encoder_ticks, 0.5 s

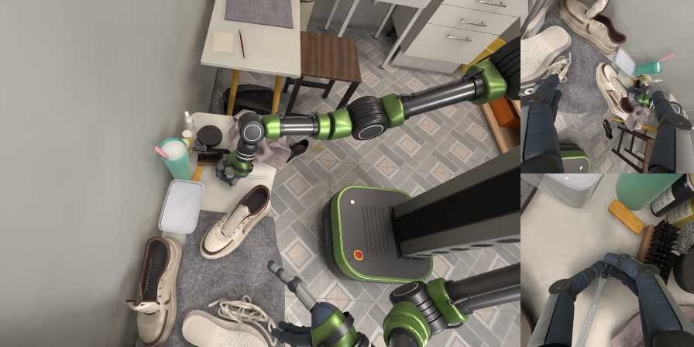R joints -10 53 38 32 -81 55, 816 -43 619, 50 1 -86, 48 -84 27, 0, tips 0 -10 145, 12 5 146, -12 9 146. L joints 30 29 109 77 -88 114, 652 330 868, 66 -34 -67, 23 -76 61, 126, tips 0 75 145, 12 -74 147, -12 -74 147. Torso joints 317. Camera 753 314 1400, -8 -44 -90, -99 -6 12
1935,2654,2476,2415,1131,2677,0,0,-10,145,12,5,146,-12,9,146,2392,2373,3292,2925,1047,3340,126,0,75,145,12,-74,147,-12,-74,147,317

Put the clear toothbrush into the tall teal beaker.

1936,2647,2516,2410,1101,2696,0,0,-6,143,12,3,145,-12,6,145,2392,2373,3293,2925,1047,3340,126,0,75,145,12,-75,146,-12,-74,147,317
